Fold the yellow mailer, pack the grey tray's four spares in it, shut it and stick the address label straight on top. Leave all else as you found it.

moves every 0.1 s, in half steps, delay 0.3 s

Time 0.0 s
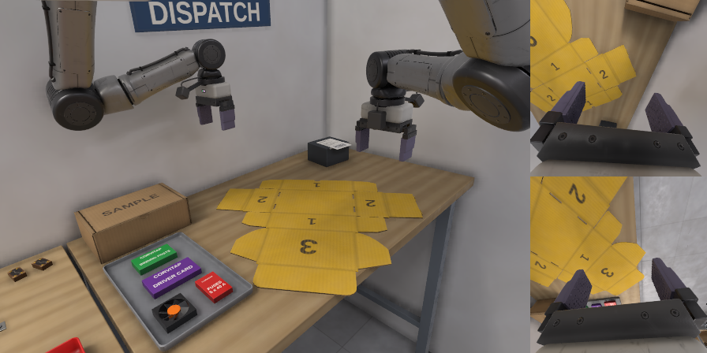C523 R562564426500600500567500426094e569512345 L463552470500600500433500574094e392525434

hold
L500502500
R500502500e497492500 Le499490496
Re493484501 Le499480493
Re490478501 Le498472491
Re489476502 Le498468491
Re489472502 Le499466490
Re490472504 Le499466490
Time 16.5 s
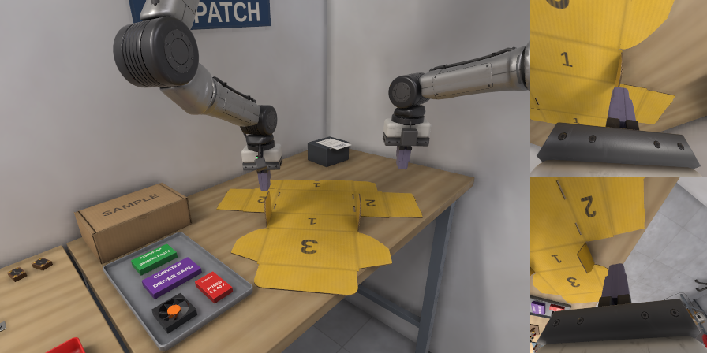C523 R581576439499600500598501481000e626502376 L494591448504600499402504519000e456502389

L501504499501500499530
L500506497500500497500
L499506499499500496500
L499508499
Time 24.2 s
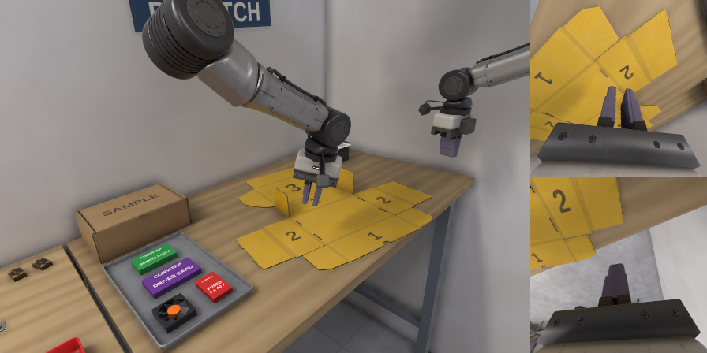C523 R614580455500600500587500549000e660495400 L519587416483598506403482519012e472494375

R482574492 L477560442501438483500
R496578498 L487588465500462492500e519532521
R499574499 L498594489500486497500
R500546500 L500564503
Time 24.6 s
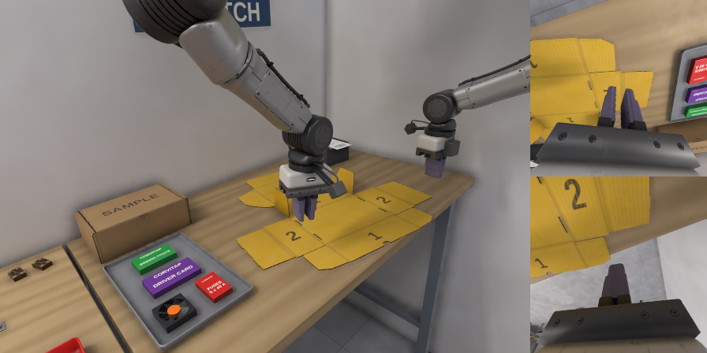C523 R604592449500600500587500549000e649502397 L513589401496600500406496466012e472482366

L501524501
hold
R501500499
hold
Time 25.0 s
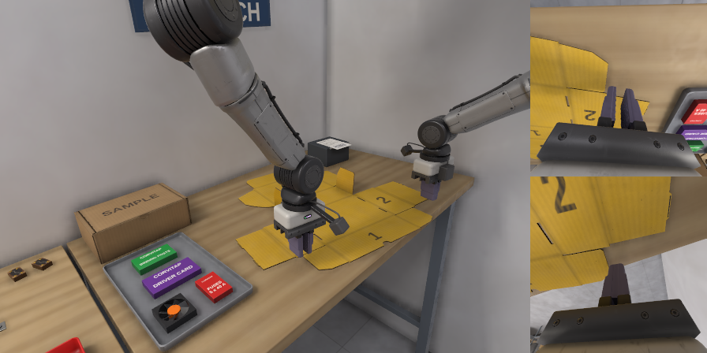C523 R603606449500600500587500549000e642508400 L511606397500600501414500450012e477490371

hold
R504500496500498500500 L503500494500500500488
R509500492 L506502492
L506502492
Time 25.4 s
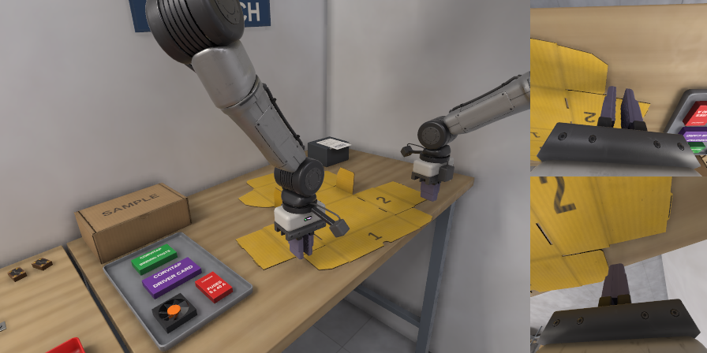C523 R603606449500600500587500549000e642508400 L511606396500600500413500450012e477490372

R501504499 L503504497
R494526500 L501524501
R493546495 L507546505
R493542495 L507542505
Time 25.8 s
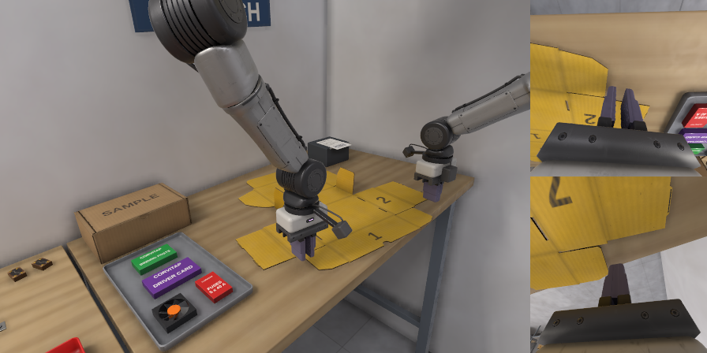C523 R605606448500600500586500550000e643507400 L512607395500600500413500450012e478490371

R494526497 L507526505
R493512495 L506512503
R490504495 L510506505
R489500494 L511500506
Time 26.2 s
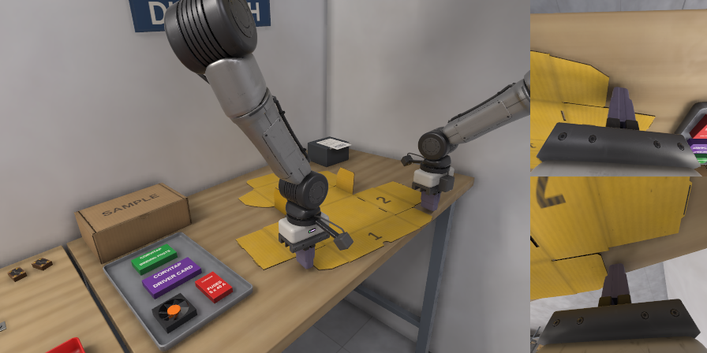C523 R603614448500600500586500550000e639510401 L513614396500600501413500450000e481495376

R488500492 L512500508
R492500494 L508498506
R493498495 L507498505
R493492495 L507492505
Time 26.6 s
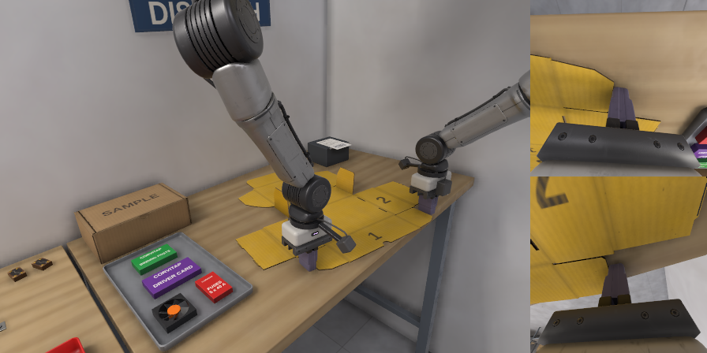C523 R602615447500600500586500550000e637511401 L515615397500600500413500450000e483496377

R492486494 L508484506
R490480495 L511478506
R489474494 L512474508
R486472491 L514472509
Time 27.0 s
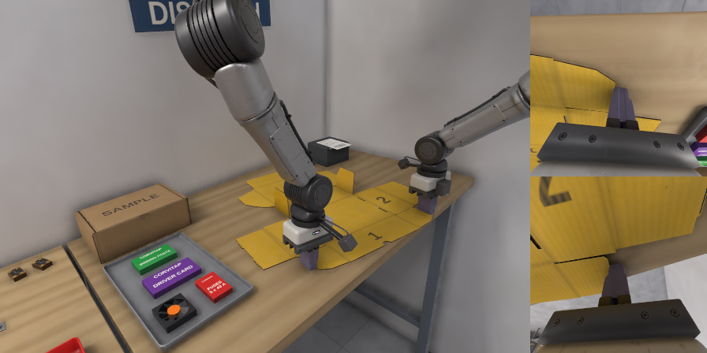C523 R601614446501600501586499550000e637511401 L515615397499600500413499450000e484496377

R484474488 L515472511
R481476488 L518474511e495490491
R481476488 L519476512
R479480486 L522478512
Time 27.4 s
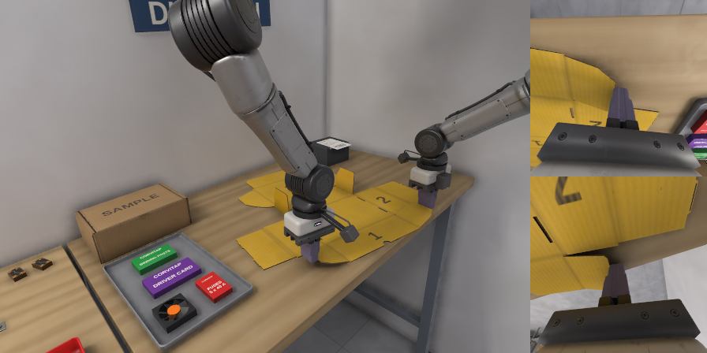C523 R600609446501600501586499550000e639509398 L516610397499600500413499450000e483493374

R482486489497500506500 L518484511503500494500
R504498502491500517500 L494496497509500483500
R528512515485500528500 L471512483515500472500
R536530522480500532500 L463530480519500467500
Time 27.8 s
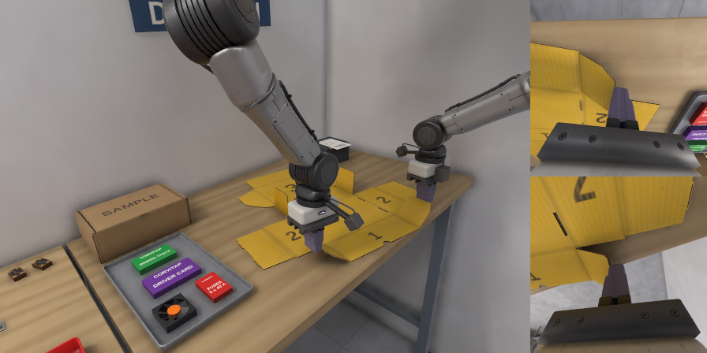C523 R598604444501600501586499550000e640507396 L519604399499600500413499450000e482490372

R526542517481500533500 L475544485519500467500
R510544508485500528500 L492544497515500472500
R497536497489500518500 L506536503511500482500
R486520494495500510500 L511520506505500490500
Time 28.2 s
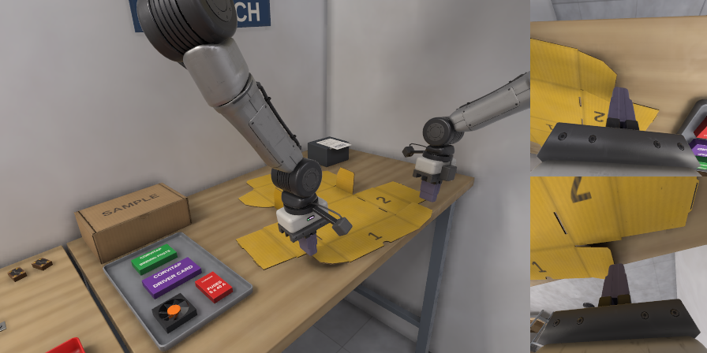C523 R602606446485598491585518550000e646506403 L515606396515598509415518451000e473490372

R483506491497500506500 L514506506502500496500
R486496491497500506500 L512496508502500496500
R490492492497500506500 L512492508503500494500
R492484494 L511486506
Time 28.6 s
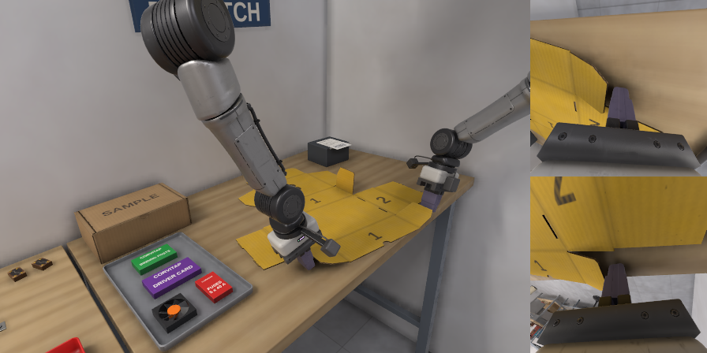C523 R602614447471594483581534547000e646509410 L515614396529594517419534453000e473495376

R489476494 L512478508
R483470491 L518470511501500499500
R477468486 L523466514
R468468480500500500500 L532466517500500500500
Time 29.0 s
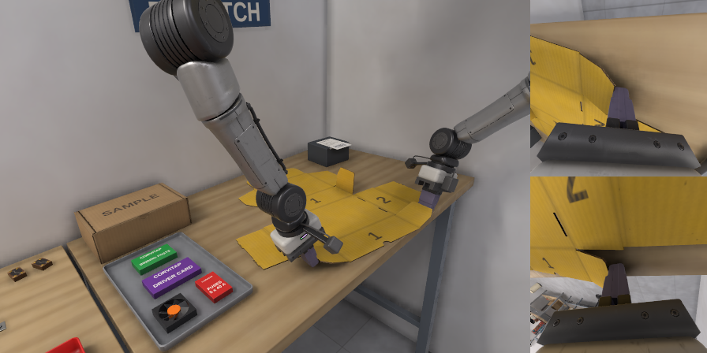C523 R600612445468593482580537547000e646508410 L517612398532593518420537453000e472494376

R463470477500500497500 L539470522498500504500
R457476474502500496500 L544476525498500504500e513502499
R455484474502500496500 L545484526498500504500e518508505
R452494474503500494500 L544494528497500506500e529514508
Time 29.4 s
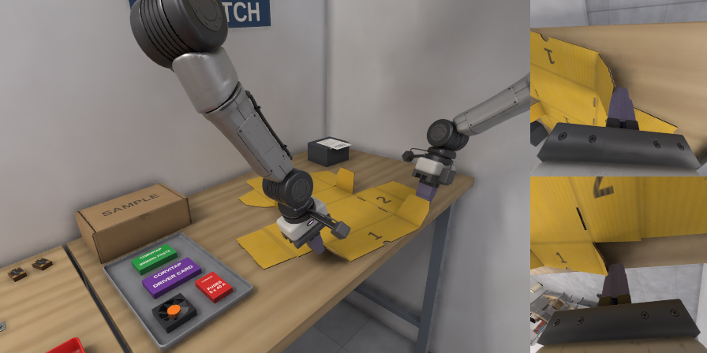C523 R595606443468593482580537547000e648506406 L521606400532593519420537453000e471491373

R452502474505500493500 L548502529495500507500
R455514474506500492500 L547514528494500508500
R456524475505500493500 L541522525494500508500
R464532478503500494500 L534532520497500506500
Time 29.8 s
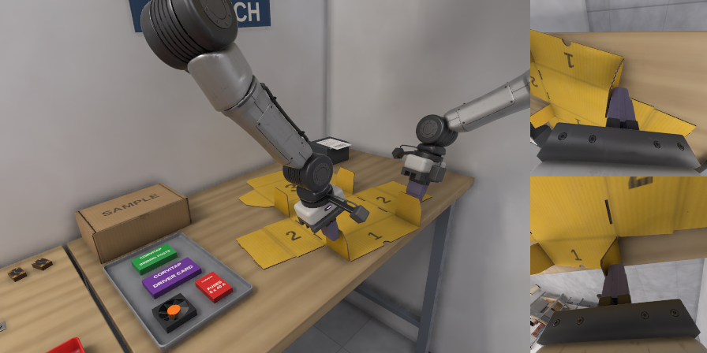C523 R586602437471594483582533547000e644507400 L531602405529594517418533453000e475492374

R472536485503500494500 L529536517498500504500
R481534488 L519534512
R488528492 L511528506
R494520497 L506520503e506514519
